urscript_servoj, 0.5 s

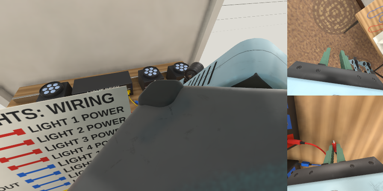R joints -40 47 53 118 -116 84 -77, 170 -588 28, -2 -4 -100, -94 34 0, 10. L joints 86 125 -52 118 111 -76 -1, 288 570 332, 35 0 -94, -1 -100 0, 30. Torso joints 435. Base. Head -58 48. Camera 140 -67 564, 36 -57 -74, -85 -53 0
servoj([-0.7034, 0.8232, 0.9201, 2.0634, -2.0265, 1.4729, -1.3468]) # right
rq_move(231) # right
servoj([1.5039, 2.1765, -0.9015, 2.0595, 1.9319, -1.3227, -0.0156]) # left
rq_move(185) # left
set_torso([0.435])
set_base([0.000, 0.000, 0.0000])
set_head([-1.0108, 0.8376])

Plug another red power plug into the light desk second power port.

servoj([-0.7239, 0.9904, 0.9228, 2.1511, -1.9581, 1.4827, -1.6699]) # right
rq_move(255) # right
servoj([1.5040, 2.1765, -0.9026, 2.0591, 1.9317, -1.3223, -0.0162]) # left
set_base([0.000, 0.000, 0.0003])
